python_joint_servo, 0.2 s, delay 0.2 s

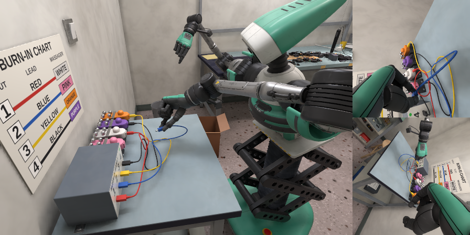R joints 151 104 -83 115 121 -96 -53, 376 -400 242, 40 -14 -90, 34 94 1, 11, tips 15 28 124, 15 66 126, 7 43 74, -10 40 66, -21 39 59. L joints 144 37 -113 123 59 -50 19, 556 19 120, 66 26 -71, -35 94 1, 0, tips 15 -35 125, 17 -56 127, 6 -44 63, -10 -43 57, -22 -42 51. Torso joints 119. Base. Camera 637 606 489, -19 -85 -49, -97 24 -4
right.servo_j([2.628, 1.810, -1.446, 2.007, 2.111, -1.682, -0.927])
right.gripper.move(0.011)
right.move_thumb(0.015, 0.028, 0.124)
right.move_index(0.015, 0.066, 0.126)
right.move_middle(0.007, 0.043, 0.074)
right.move_ring(-0.010, 0.040, 0.066)
right.move_little(-0.021, 0.039, 0.059)
left.servo_j([2.510, 0.654, -1.967, 2.152, 1.024, -0.881, 0.336])
left.gripper.move(0.000)
left.move_thumb(0.015, -0.035, 0.125)
left.move_index(0.017, -0.056, 0.127)
left.move_middle(0.006, -0.044, 0.063)
left.move_ring(-0.010, -0.043, 0.057)
left.move_little(-0.022, -0.042, 0.051)
torso.move(0.119)
base.move(0.000, 0.000, 0.000)

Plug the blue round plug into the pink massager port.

left.servo_j([2.411, 0.638, -1.999, 1.838, 1.527, -0.467, -0.503])
left.move_thumb(0.017, -0.050, 0.121)
left.move_index(0.018, -0.043, 0.123)
left.move_ring(-0.011, -0.043, 0.056)
left.move_little(-0.021, -0.041, 0.052)
